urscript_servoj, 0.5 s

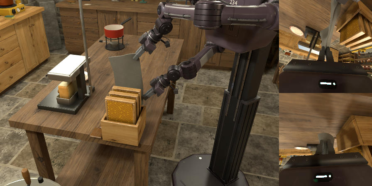R joints -29 -4 -20 109 55 -32 -5, 381 -236 930, 55 -41 -73, 56 83 -3, 13. L joints 95 -18 -100 84 -63 -31 -12, 425 -264 1164, 52 -36 -77, 40 90 -15, 5. Torso joints 928. Camera 1003 752 1681, -43 -73 -53, -86 51 0
servoj([-0.5094, -0.0775, -0.3507, 1.9044, 0.9541, -0.5525, -0.0944]) # right
rq_move(226) # right
servoj([1.6552, -0.3150, -1.7374, 1.4748, -1.1052, -0.5357, -0.2082]) # left
rq_move(244) # left
set_torso([0.928])

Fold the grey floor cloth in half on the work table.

servoj([1.6560, -0.3167, -1.7376, 1.4739, -1.1074, -0.5360, -0.2083]) # left
rq_move(249) # left
